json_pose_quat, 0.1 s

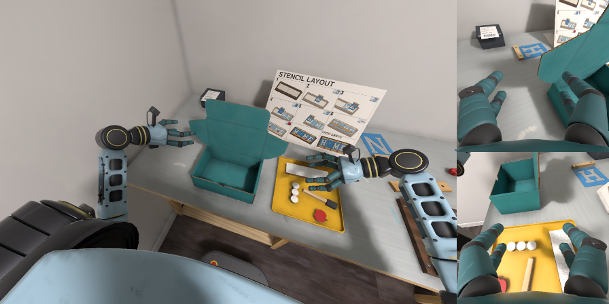R 481 -159 112, -3 82 -56, 99 -5 -12, 90, tips 19 -53 131, 19 54 131, -19 54 131, -19 -54 131. L 472 329 163, 79 -38 -48, -40 -91 7, 91, tips 19 53 131, 19 -54 131, -19 -54 131, -19 54 131. Base. Camera 126 24 568, 59 20 -78, 32 -95 0
{"right": {"position": [0.481, -0.159, 0.112], "rotation": [0.358, -0.658, -0.591, -0.299], "gripper": 0.090, "thumb": [0.019, -0.053, 0.131], "index": [0.019, 0.054, 0.131], "middle": [-0.019, 0.054, 0.131], "ring": [-0.019, -0.054, 0.131]}, "left": {"position": [0.472, 0.329, 0.163], "rotation": [0.134, 0.847, -0.157, 0.489], "gripper": 0.091, "thumb": [0.019, 0.053, 0.131], "index": [0.019, -0.054, 0.131], "middle": [-0.019, -0.054, 0.131], "ring": [-0.019, 0.054, 0.131]}, "base": [0.000, 0.000, 0.000]}

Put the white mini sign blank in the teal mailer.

{"right": {"position": [0.531, -0.160, 0.090], "rotation": [0.245, -0.672, -0.664, -0.219], "gripper": 0.071, "thumb": [0.019, -0.042, 0.131], "index": [0.019, 0.043, 0.131], "middle": [-0.019, 0.043, 0.131], "ring": [-0.019, -0.043, 0.131]}, "left": {"position": [0.465, 0.319, 0.156], "rotation": [0.195, 0.868, -0.267, 0.371], "gripper": 0.071, "thumb": [0.019, 0.042, 0.131], "index": [0.019, -0.043, 0.131], "middle": [-0.019, -0.043, 0.131], "ring": [-0.019, 0.043, 0.131]}}
